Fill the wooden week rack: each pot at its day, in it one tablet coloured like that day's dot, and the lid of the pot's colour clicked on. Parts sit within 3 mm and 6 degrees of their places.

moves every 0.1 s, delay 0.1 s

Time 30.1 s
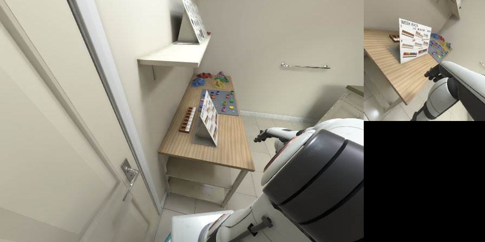C539 R616633357500600500491500600136t521485675i530648677m506649678r482650673l460647646e542534271

hold
B500498501
B498494505
R500500500 B497488510
B495481515
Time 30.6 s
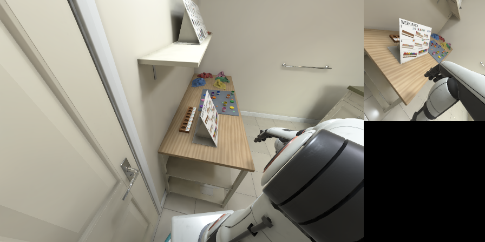C539 R616633357500600500491500600136t521485675i530648677m506649678r482650673l460647646e542534271

B494475520
B492469525
B491463529
B490458533
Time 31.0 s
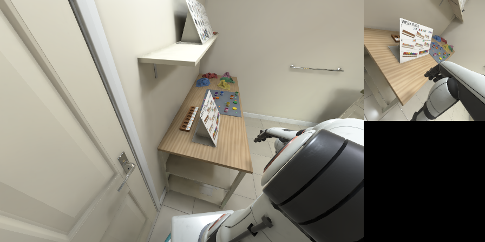C539 R616633357500600500491500600136t521485675i530648677m506649678r482650673l460647646e541534271

B489453537
B488450540
B487445544
B487441547
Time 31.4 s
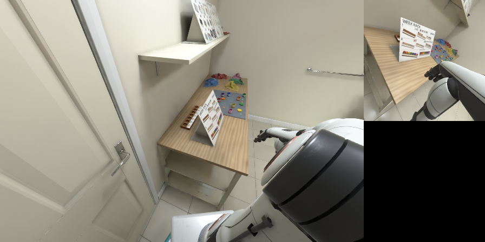C539 R616633357500600500491500600136t521484675i530648677m506649678r482650673l460647646e540534271

B486437550
B486434553
B485433554
B485430556
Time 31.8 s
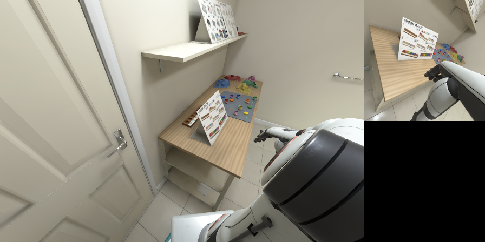C539 R616633357500600500491500600136t521484675i530648677m506649678r482650673l460647646e539534272

B485430556
B485428557
B484428557
B485430555
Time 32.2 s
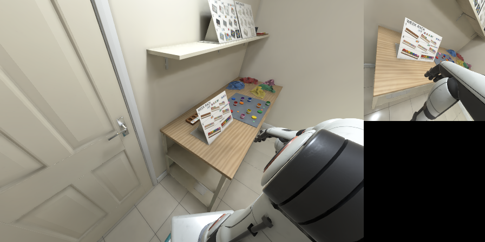C539 R616633357500600500491500600136t521484675i530648677m506649678r482650673l460647646e539534272

B485430556
B485431555
B485433553
B486437550
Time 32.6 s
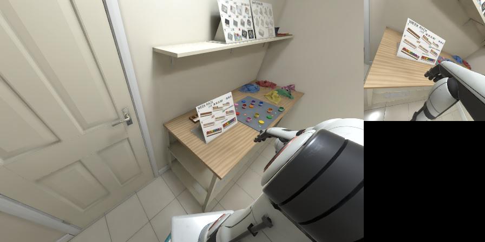C539 R616633357500600500491500600136t521484675i530648677m506649678r482650673l460647646e539534272

B487441548
B488445544
B488447542
B488452538
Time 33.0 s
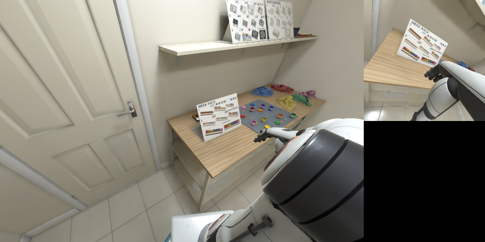C539 R616633357500600500491500600136t521484675i530648677m506649678r482650673l460647646e540534271

B490458534
B491464529
B492469525
B494475520
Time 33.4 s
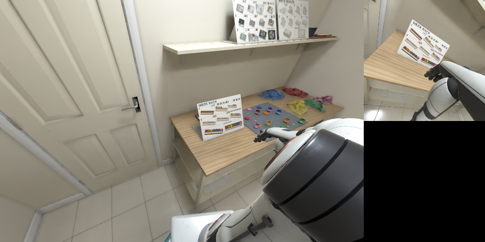C539 R616633357500600500491500600136t521484675i530648677m506649678r482650673l460647646e541534271

B495480516
B497487511
B498493506
B500497502
